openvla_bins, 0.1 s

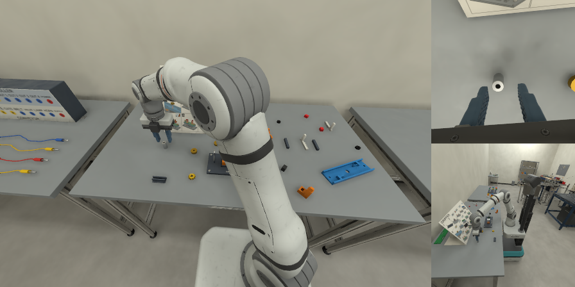R -220 -19 655, 0 69 73, 100 5 -5, 40. Base. Camera 524, 0 -68 -73

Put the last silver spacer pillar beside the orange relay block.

128 128 128 128 128 128 92 128 128 128
